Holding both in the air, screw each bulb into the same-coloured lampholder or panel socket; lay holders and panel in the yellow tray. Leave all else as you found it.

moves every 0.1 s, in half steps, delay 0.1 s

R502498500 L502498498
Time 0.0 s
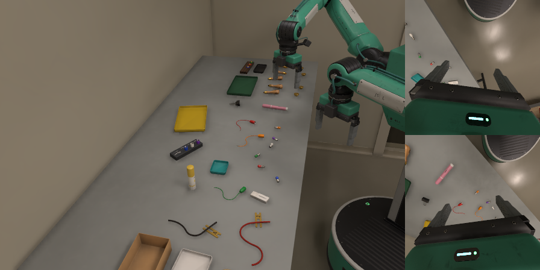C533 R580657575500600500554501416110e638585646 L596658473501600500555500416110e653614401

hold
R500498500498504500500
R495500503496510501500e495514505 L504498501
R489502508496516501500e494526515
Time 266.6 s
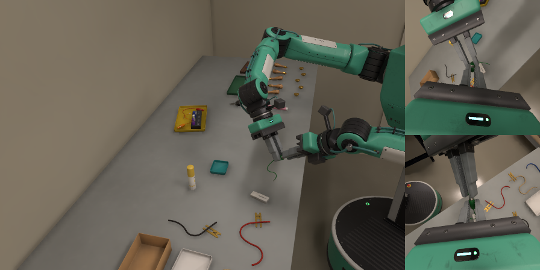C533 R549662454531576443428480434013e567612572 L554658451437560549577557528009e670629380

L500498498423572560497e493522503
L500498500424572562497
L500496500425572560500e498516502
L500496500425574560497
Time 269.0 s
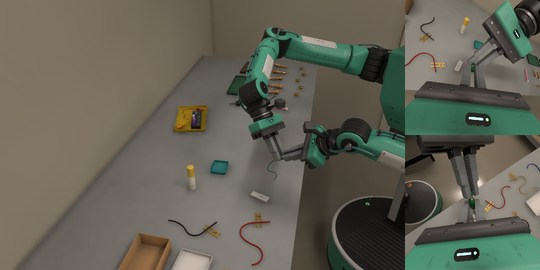C533 R550662454531576443428480434013e567612572 L553658451437560549538469587009e668643382

L504498501502500500497
hold
hold
hold
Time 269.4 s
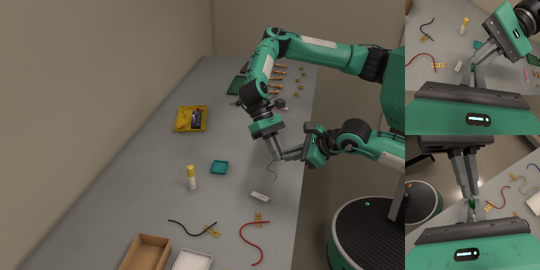C533 R550662454531576443428480434013e567612572 L553658451437560549538469587009e668643381

L504498503502498498510
L504498503509492493500e498494502
L502498500534468473500
L502496498559442452500
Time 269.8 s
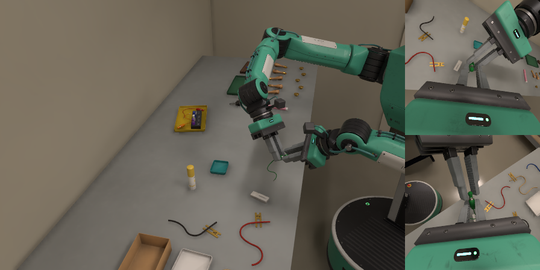C533 R549662454531576443428480434013e567612572 L553658451437560549535466587019e668642381

L502500500575428442500e498500502
L502498500577426442500
L504498499575428440500e500494500
L504496499575428440500
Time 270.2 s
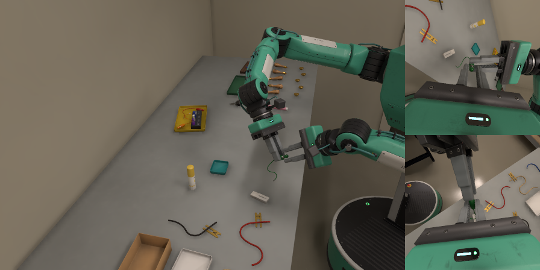C533 R549662454531576443428480434013e567612572 L553658451437560549477425562019e668641381

L502496500577428440500
L502498500577428440500e498498502
L502498500575428440500
L504496501575426440500
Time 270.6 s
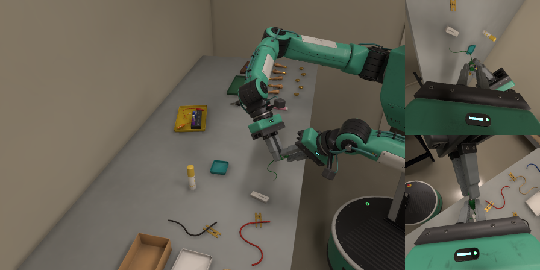C533 R550662454531576443428480434013e567611572 L553658451437560550428431492019e668640381

L504500501575426440500e500494500
L502498500577426440500
L502498500577428442500e498492500
L504498501577428440500
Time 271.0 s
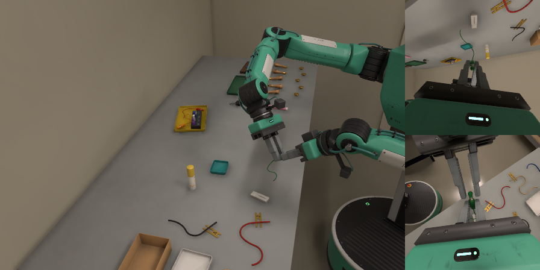C533 R550662454531576443428480434013e567612572 L553658451437560549432488428019e669638381

L504498501575428440500
Re499506494 L502496500575428440500e498490502
L502498500577428440500
L502498500577426440500
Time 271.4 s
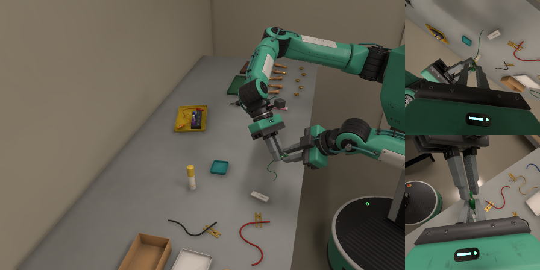C533 R550662454531576443428480434013e567612572 L553658451437560549486553416019e669636381

L504498501577426440500e498488502
L504496501575428442500
L504498499575428442500e502484500
L502500500575428440500
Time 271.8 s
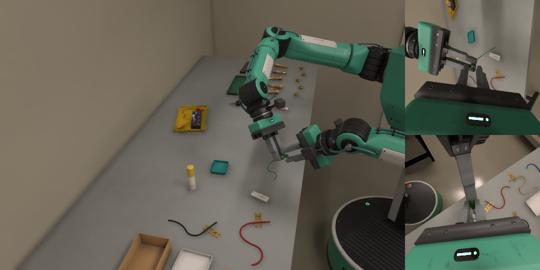C533 R549662454531576443428480434013e567611572 L553658451437560549544580458019e669632381

L502498500577428440500
L504496501577428442500e502482500
L504498499575426442500
L504496501571430443500
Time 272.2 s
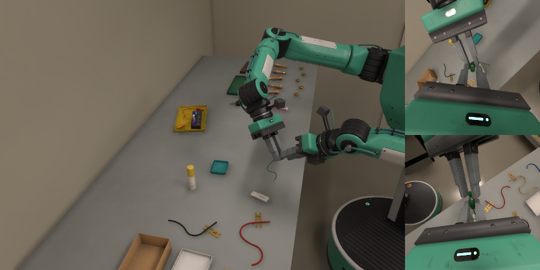C533 R549662454531576443428480434013e567612572 L553658451437560549578548540019e670629381

L502498502546456464500
L502498500518484486500
hold
hold
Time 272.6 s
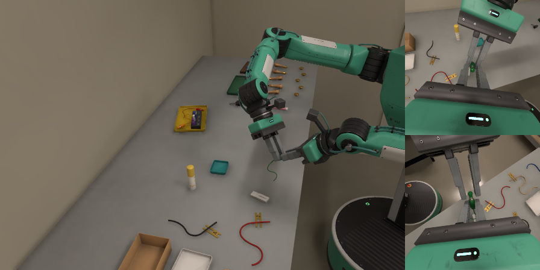C533 R550662454531576443428480434013e567612572 L553658451437560549566508575019e670625381

L502498500498500502487
L502498500497502504500
L504498501491510507500
L504498501466532525500e496510501
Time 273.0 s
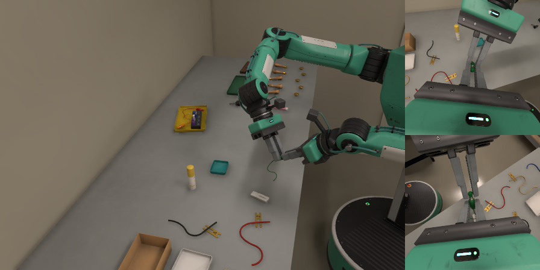C533 R550662454531576443428480434013e567612572 L553658451437560549566508575011e670626381

L502498500441558548500
L502498500427570558496
L502500498423572560500e498526500
L502498498423574560500
